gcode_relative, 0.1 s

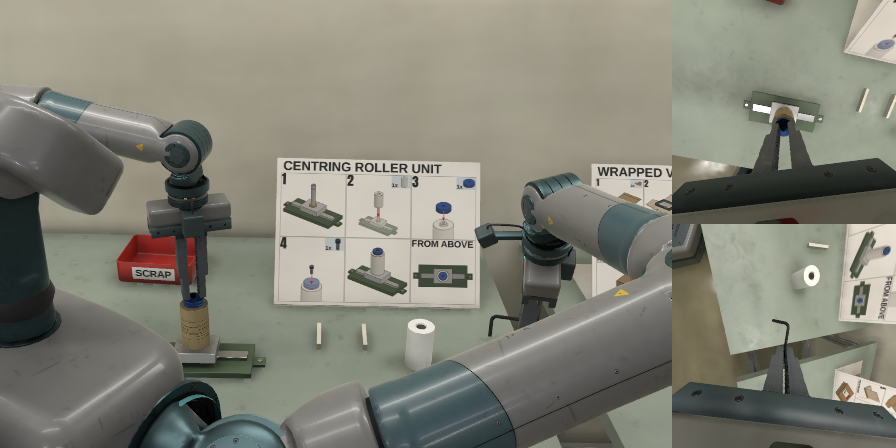R 706 -314 1000, 36 11 -93, 88 28 37, 4. L 534 211 971, 0 1 -100, 77 -64 0, 16. Base. Camera -300 -517 1625, 79 43 -43, 49 -87 3

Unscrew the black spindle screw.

T1 G91 G1 X0.0 Y0.0 Z0.0 A0.0 B0.0 C0.0 S0.0
T2 G91 G1 X-0.6 Y-0.9 Z-0.6 A0.0 B0.5 C-12.1 S15.6
